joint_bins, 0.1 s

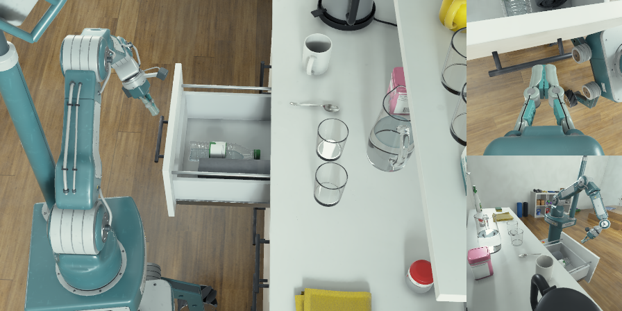R joints -83 50 89 -31 65 115, 178 486 207, 43 -38 -82, -29 -92 27, 0. Base. Camera 278 -744 1698, 6 58 -81, 100 -9 1

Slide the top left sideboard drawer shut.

126 133 130 121 125 137 0 128 128 128
